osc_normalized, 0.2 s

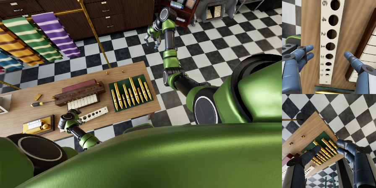R 690 -277 390, -1 0 -100, -55 -84 0, 39, tips 0 -29 145, 12 27 147, -12 27 147. L 380 436 78, 0 0 -100, 99 15 0, 78, tips 0 48 146, 12 -47 147, -12 -47 147. Base. Head -16 68. Camera 89 -15 1016, 36 -10 -93, -28 -96 0

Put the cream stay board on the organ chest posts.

[0.000, 0.000, 0.000, 0.000, 0.000, 0.000, 0.37, 0.000, 0.000, 0.000, 0.000, 0.000, 0.000, 0.000, 0.000, 0.000, 0.000, -0.004, -0.040, 0.000, 0.000, 0.000, -0.24, 0.000, 0.000, 0.000, 0.000, 0.000, 0.000, 0.000, 0.000, 0.000, 0.000, 0.000, 0.000, 0.000, 0.000]
